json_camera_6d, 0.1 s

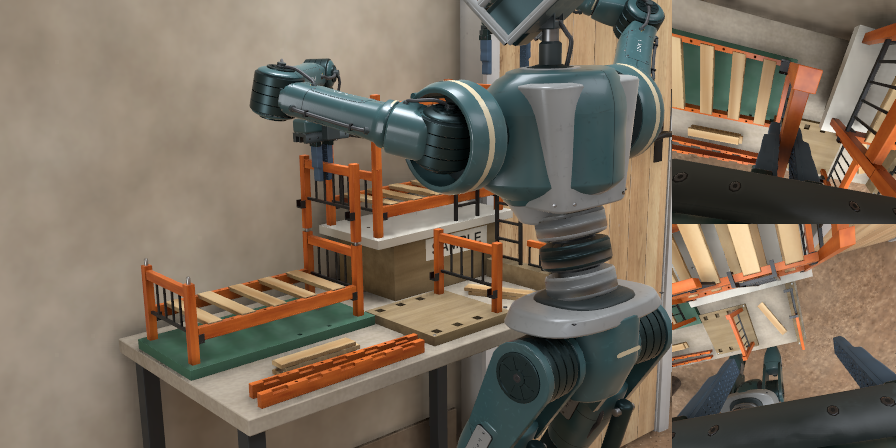R 375 -346 1945, 4 97 22, 80 -16 58, 110. L -27 -103 1845, 4 97 23, 79 -17 58, 11. Base. Camera 1406, -4 -97 -23
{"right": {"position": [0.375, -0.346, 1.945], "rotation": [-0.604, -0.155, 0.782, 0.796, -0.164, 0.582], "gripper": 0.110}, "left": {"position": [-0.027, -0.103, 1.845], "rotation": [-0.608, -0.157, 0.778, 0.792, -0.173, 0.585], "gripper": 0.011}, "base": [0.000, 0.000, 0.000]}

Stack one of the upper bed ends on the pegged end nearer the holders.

{"right": {"position": [0.375, -0.346, 1.945], "rotation": [-0.604, -0.155, 0.782, 0.796, -0.164, 0.582], "gripper": 0.110}, "left": {"position": [-0.027, -0.096, 1.847], "rotation": [-0.608, -0.156, 0.778, 0.793, -0.173, 0.585], "gripper": 0.000}, "base": [0.000, 0.000, 0.000]}
